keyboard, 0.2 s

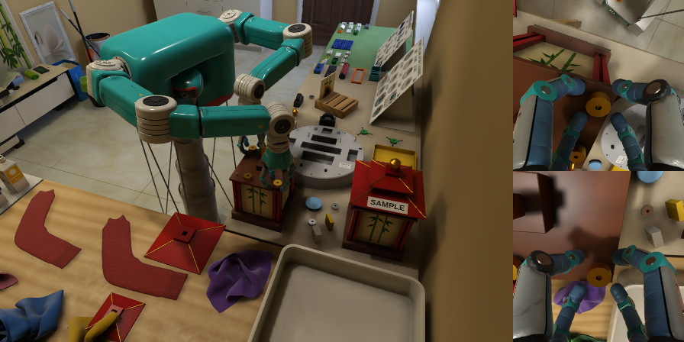R 44 675 713, 1 100 -1, 46 -1 -89, 43, tips 0 -28 123, 28 0 123, 0 28 123, -28 0 123. L -30 677 880, 1 100 0, -66 1 75, 41, tips 0 27 123, 27 0 123, 0 -27 123, -28 0 123. Base. Camera 872, -2 66 75, 100 2 0

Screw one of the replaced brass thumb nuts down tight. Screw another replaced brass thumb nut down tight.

R> f1 s1 q25 j1 L> q25
